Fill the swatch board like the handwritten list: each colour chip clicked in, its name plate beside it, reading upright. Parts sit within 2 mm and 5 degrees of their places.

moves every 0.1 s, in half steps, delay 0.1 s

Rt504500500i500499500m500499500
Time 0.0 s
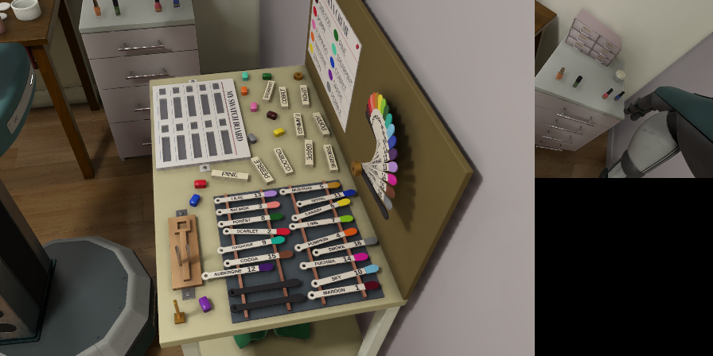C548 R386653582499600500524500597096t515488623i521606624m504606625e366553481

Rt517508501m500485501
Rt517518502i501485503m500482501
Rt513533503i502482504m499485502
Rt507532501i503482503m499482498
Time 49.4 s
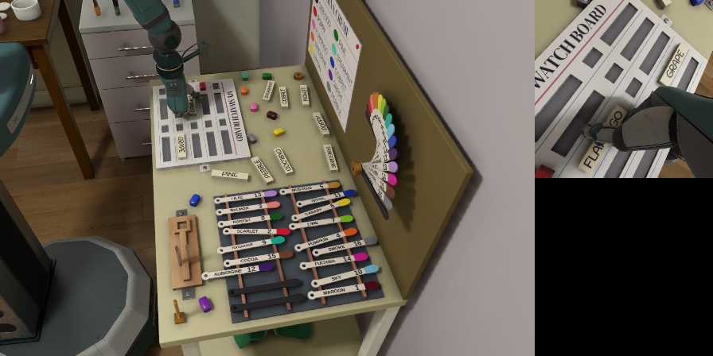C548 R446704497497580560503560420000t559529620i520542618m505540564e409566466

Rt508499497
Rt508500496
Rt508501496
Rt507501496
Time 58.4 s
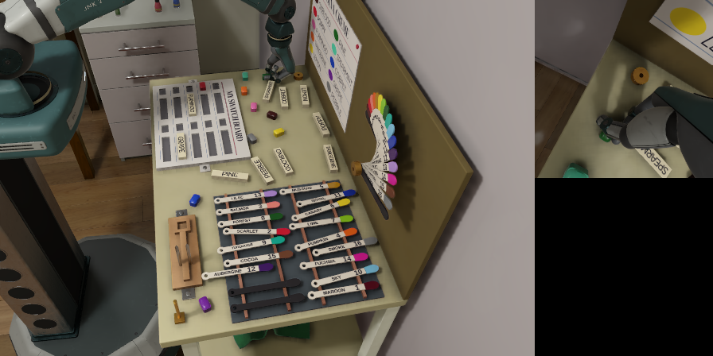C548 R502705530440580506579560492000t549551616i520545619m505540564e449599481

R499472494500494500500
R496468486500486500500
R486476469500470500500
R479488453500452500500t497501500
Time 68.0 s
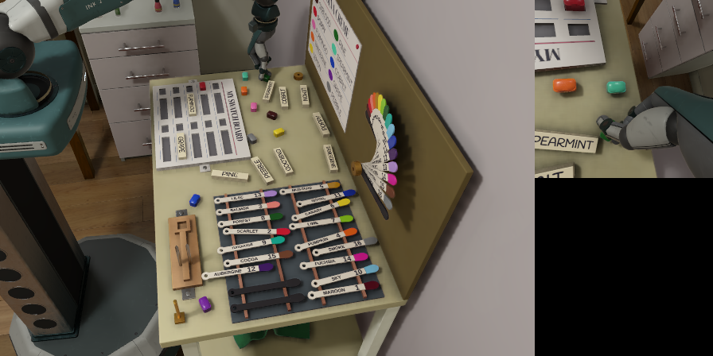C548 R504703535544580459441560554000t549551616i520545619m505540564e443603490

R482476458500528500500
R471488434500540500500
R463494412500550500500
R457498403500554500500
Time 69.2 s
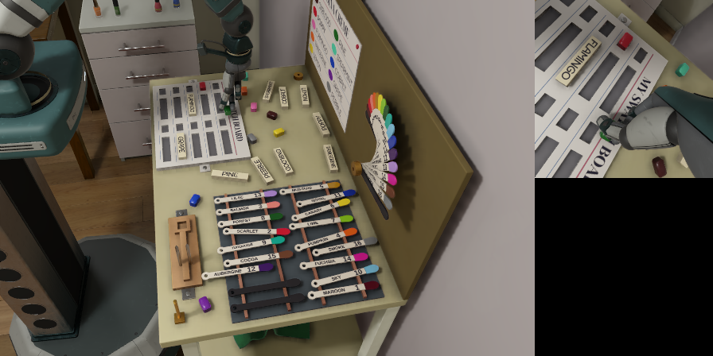C548 R479699485503580440497560580000t549551616i520545619m505540564e439567467

R494510488
R498512496
R500510500
hold
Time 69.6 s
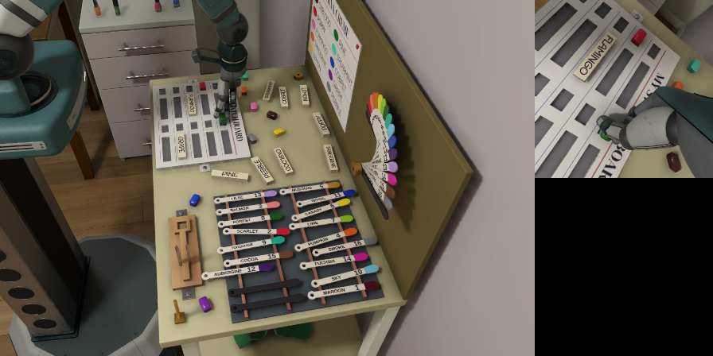C548 R478701483503580440497560580000t549551616i520545619m505540564e440568467

hold
hold
R500502500
R500506500
R500508500
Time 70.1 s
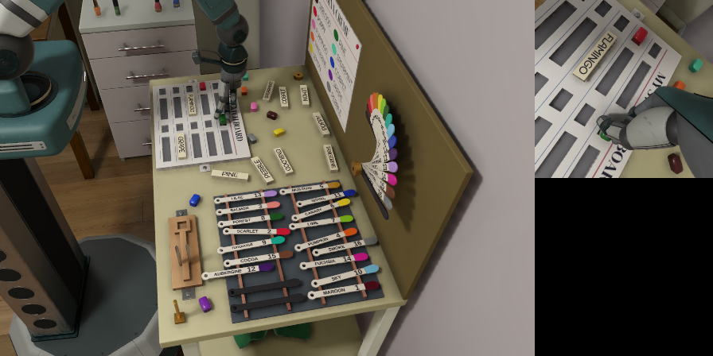C548 R478702483503580440496560580000t549551616i520545619m505540564e440569468

R500508500
R500508500
R500508500
R498506499
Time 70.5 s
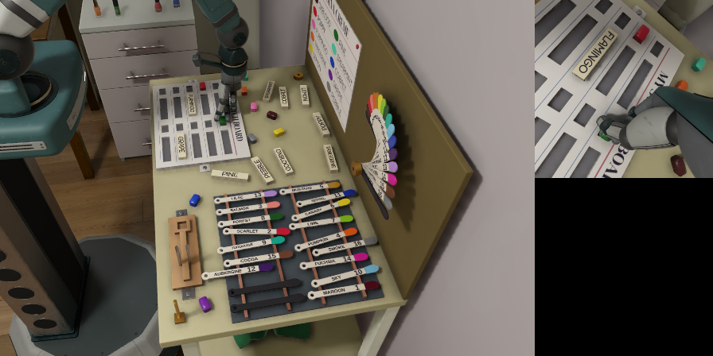C548 R478704483503580440496560580000t549551616i520545619m505540564e441569468

hold
R498502496
R498502496
hold
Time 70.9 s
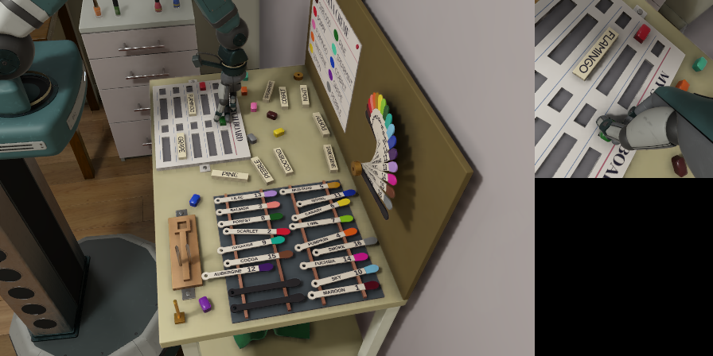C548 R478704483503580440496560580000t549550616i520545619m505540564e441570468

R500504500
hold
hold
Rt505489503i500501500
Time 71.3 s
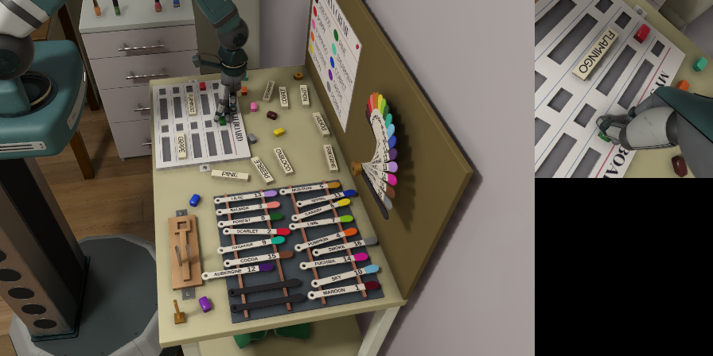C548 R478704483502580440496560580000t549550616i520544619m505540564e441570468

Ri500501500
R500502497t504489502i500501500
Rt506489501i500501501
Rt507490500
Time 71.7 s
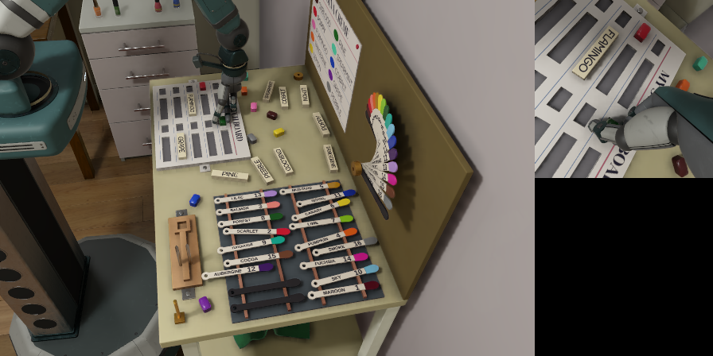C548 R478704483503580440496560580000t554539619i520544618m505540564e441570468

Rt507493499
Rt508497497
Rt508500496
Rt508501496
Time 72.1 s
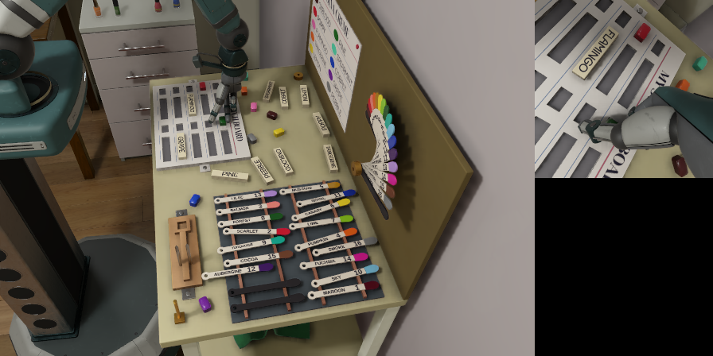C548 R478704483503580440496560580000t565531616i520544619m505540564e441570468

Rt508501496
Rt507501496
Rt506501496
hold
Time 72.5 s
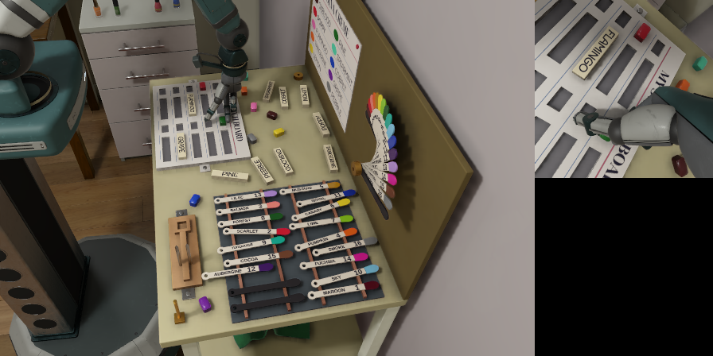C548 R478704483503580440496560580000t575532611i520544619m505540564e441570468

R503498500
R504496501
R504488501
R504480501t497502502
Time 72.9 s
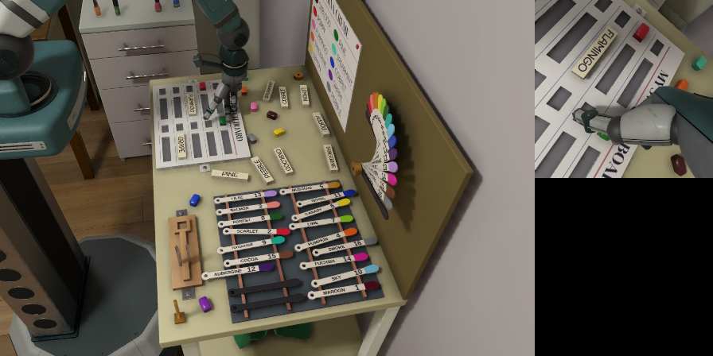C548 R479704483502580440496560580000t576533610i520544619m505540564e441570468

R508472496500498500500t492506504
R516468492500496500500t490507504
R538476487500490500500t491507502
R560488479500484500500
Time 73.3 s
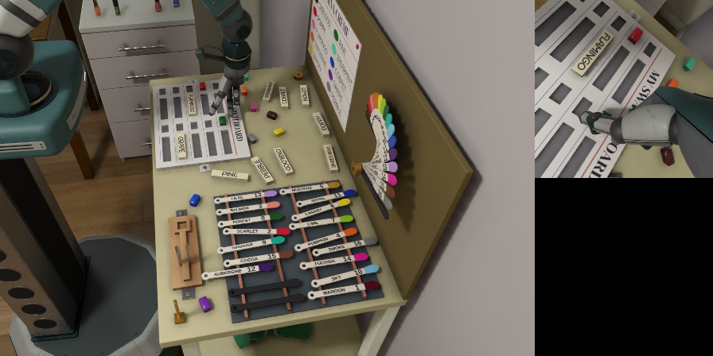C548 R483697482505580440494560580000t566539614i520544619m505540564e440567465

R578496470500482500500t497503500
R586498466500482500500
R590500464500484500500
R593500463500486500500t499501500
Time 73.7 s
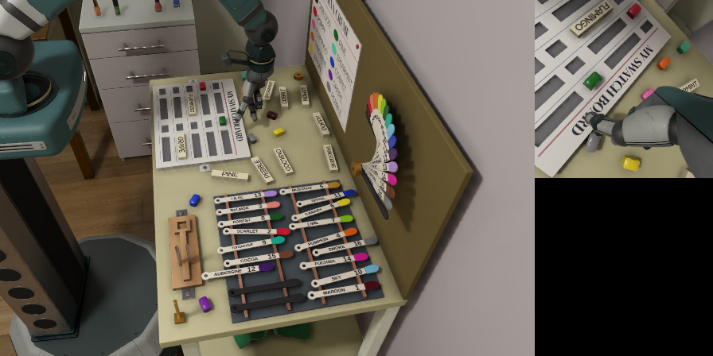C548 R501697475512580441483560578000t563542614i520544619m505540564e447573461

R593500463500490500500
R591500462
R585500463
R577500467
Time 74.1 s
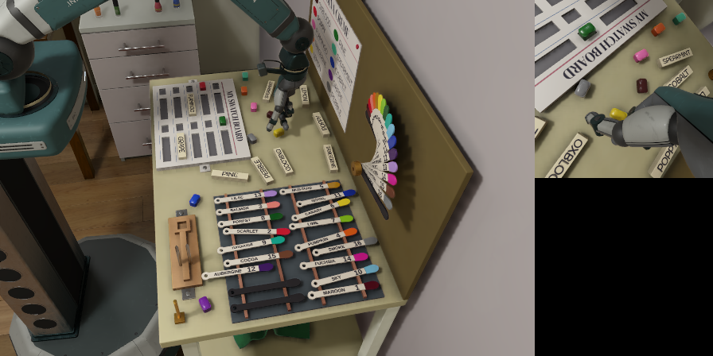C548 R520697467514580441480560577000t563542614i520544619m505540564e455583456

R557500476
R535500484
R516500492
hold
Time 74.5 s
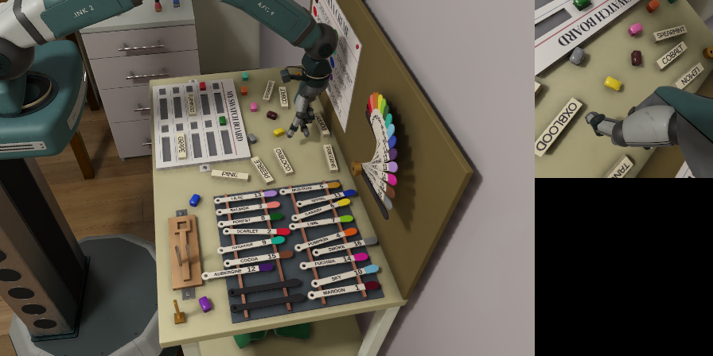C548 R528697463514580442480560577000t563543614i520544619m505540564e458589453

hold
hold
Ri501516506
hold
Ri501514504
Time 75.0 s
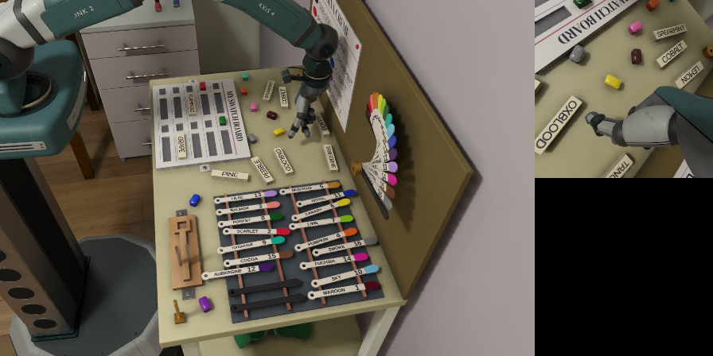C548 R528697463515580442480560577000t563543614i520548621m505540564e458589453

hold
Ri500502501
hold
hold
hold
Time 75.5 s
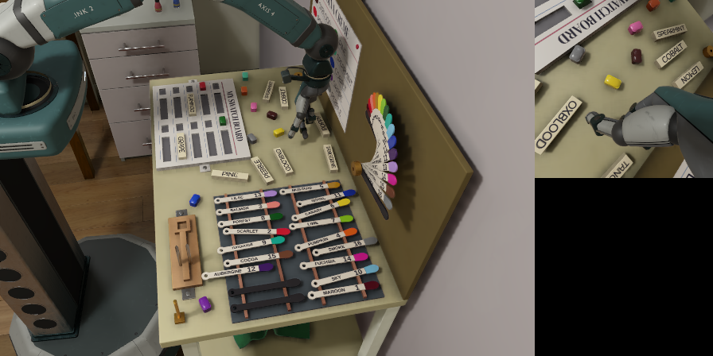C548 R528697463515580442480560577000t563543614i521562626m505540564e458589453

hold
R507498495502500491500
R514498488504500482500
R525498479507500472500
R535498472507500465500
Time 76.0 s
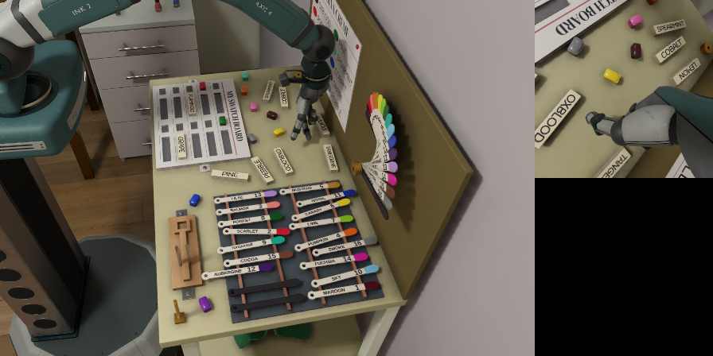C548 R531697461521580443485560579000t563543614i521562626m505540564e458587452

R540498468508500461500
R539498467507500459500
R539500467505500461500
R539500470503500467500
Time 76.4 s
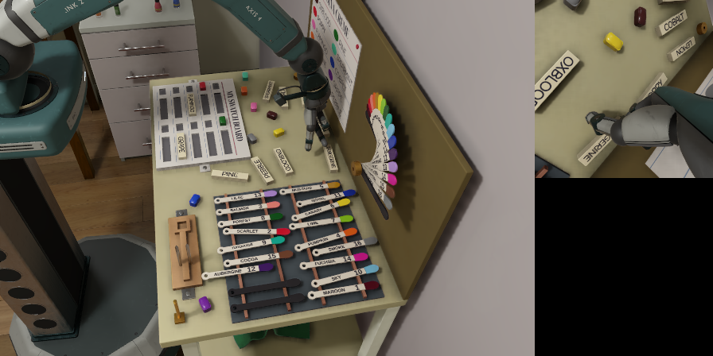C548 R541696454545572447504557582000t563543614i521562626m505540564e456580447

R531500476500500480500
R522502485499500492500
R512512491500500497500
R504524498
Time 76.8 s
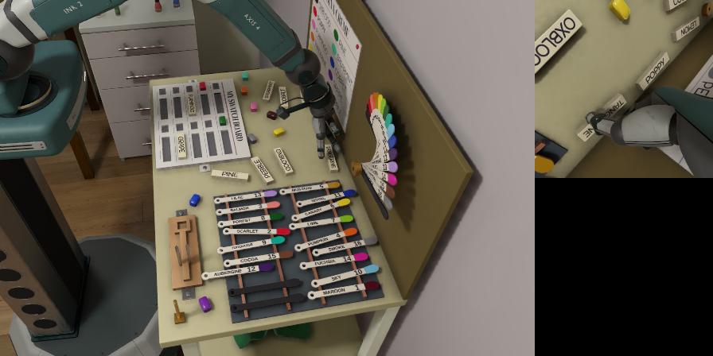C548 R546696451552568448509556582000t563543614i521562626m505540564e457581445

R500524500
R500518500
R496508499
R488502499
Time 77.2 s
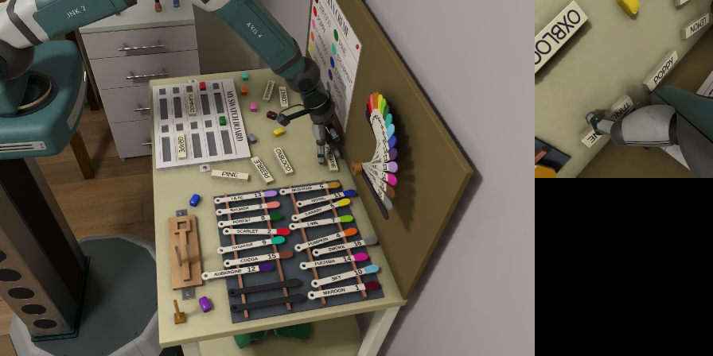C548 R546701450552568448509556582000t563543614i521562626m505540564e458585445

R478500498
R471500498
R467500497
R465500496
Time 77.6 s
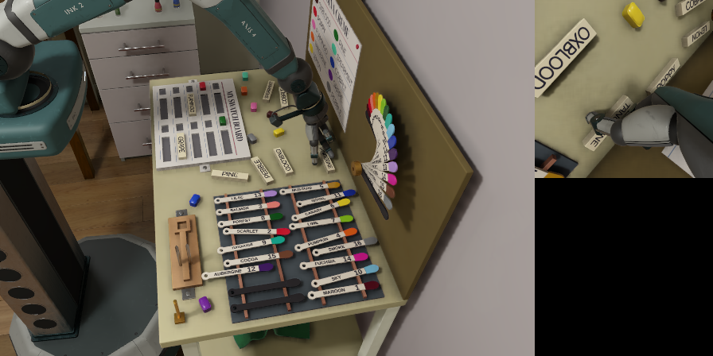C548 R541701450552568448509556582000t563543614i521562626m505540564e456581445

R467500494i500501500
R467500494
R467500494
R468500495
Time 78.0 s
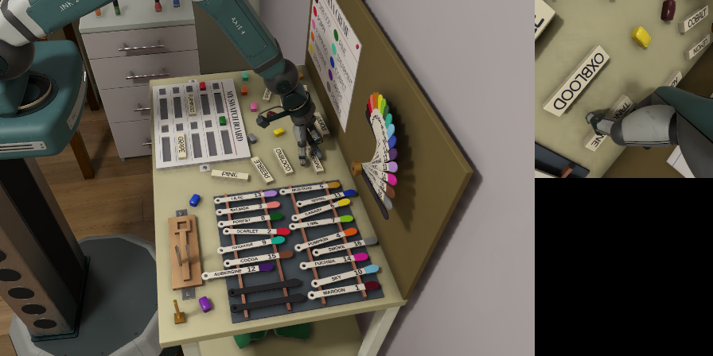C548 R533701449552568448509556582000t563543614i521562625m505540564e454577445

R477500497
R486498499
R496490499
R503482500500500503500
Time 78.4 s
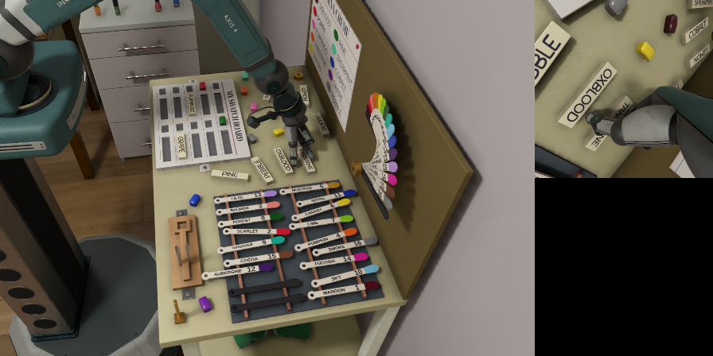C548 R530701449552568448509556582000t563543614i521562625m505540564e453575445

R506480499498500516500
R507482501495500529500
R510490500492500545500
R512494501491500554500
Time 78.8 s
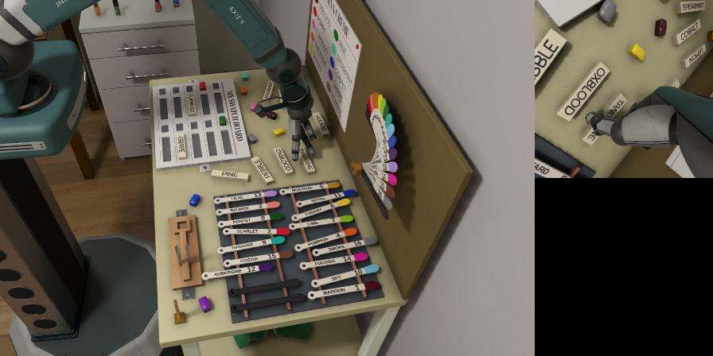C548 R531697449542573446501559581000t563543614i521562625m505540564e453574445

R512498501490500551500
R507500501493500541500
R503500500497502523500
R500500500498502509500
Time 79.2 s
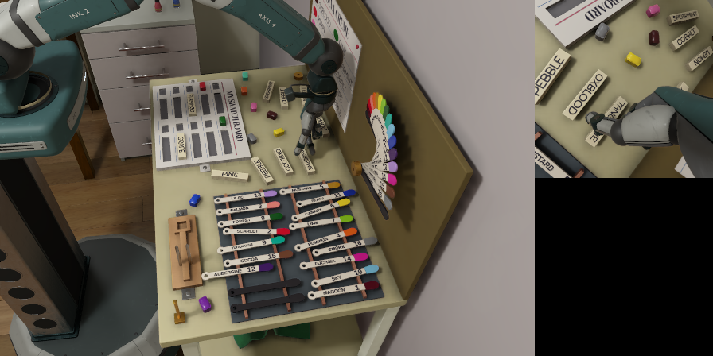C548 R532697449515580442480560577000t563543614i521562625m505540564e460589446

R498500499
hold
R500498500500502500500
R502498501500514500500
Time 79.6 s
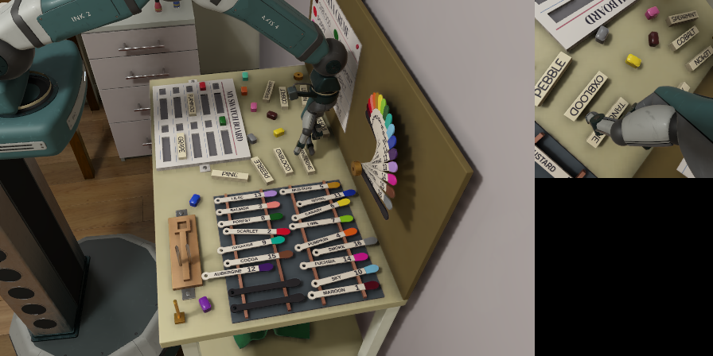C548 R532697449514580442480560577000t563543614i521562625m505540564e460589446

R502500504500526500500
R503502505500532500500
R502502504500532500500
R502500501500520500500
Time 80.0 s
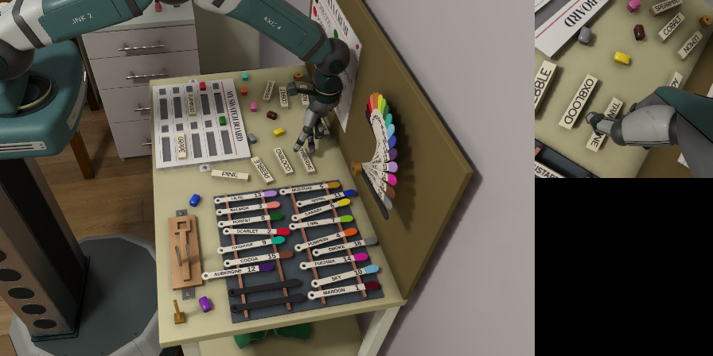C548 R532697450503580440495560580000t563543614i521562625m505540564e461591446

hold
hold
Ri500493500
Ri499485495
Ri499484494
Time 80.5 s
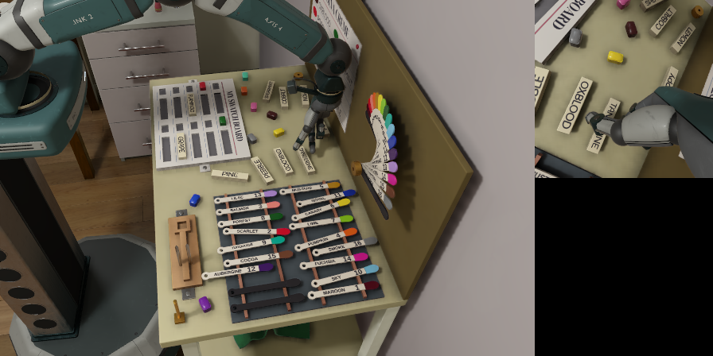C548 R532697450500580440500560580000t563543614i521561626m505540564e461592446

hold
hold
hold
hold
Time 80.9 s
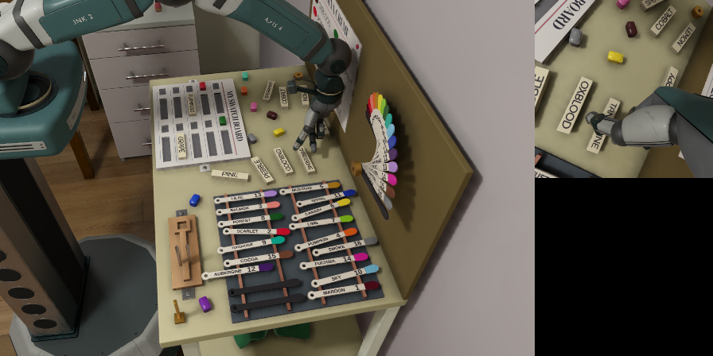C548 R532697450500580440499560580000t563543614i520545620m505540564e461592446

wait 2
R500518503500482500500t500499500
R501534506500464500500
R501540506500472500500
R500534503
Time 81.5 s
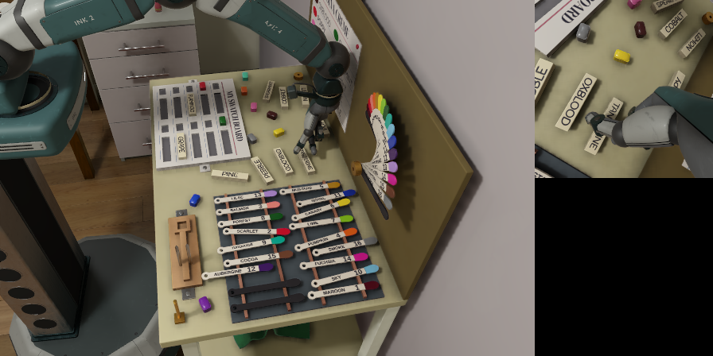C548 R532700450507580440489560579000t563542614i520545620m505540564e461593447

R500524500
R500516500
hold
R500502500
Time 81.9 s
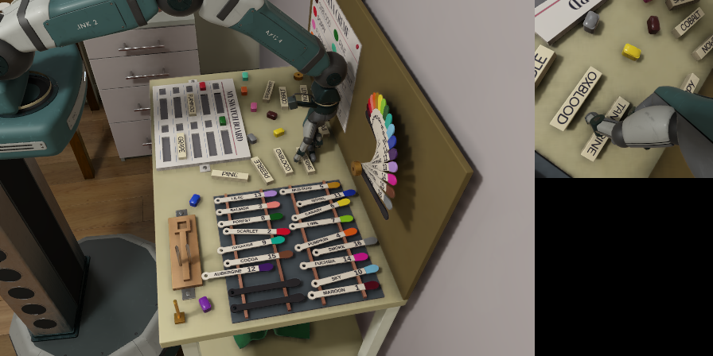C548 R532706450510580441486560579000t563542614i520545620m505540564e462597447

hold
hold
Rt491509500
hold
Rt492509500
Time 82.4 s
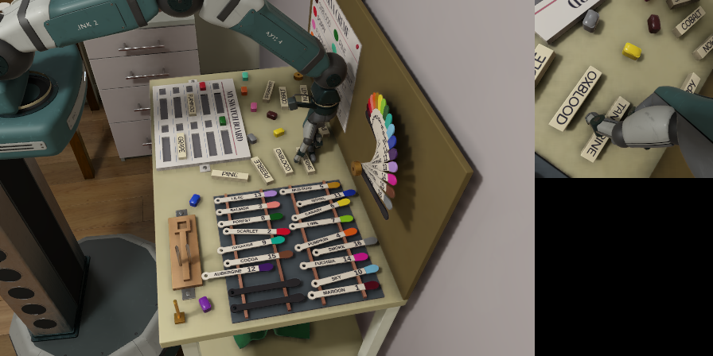C548 R532706450510580441486560579000t558546615i520545620m505540564e462597447

Rt492507500
Rt492507500
Rt493507499
Rt493507499
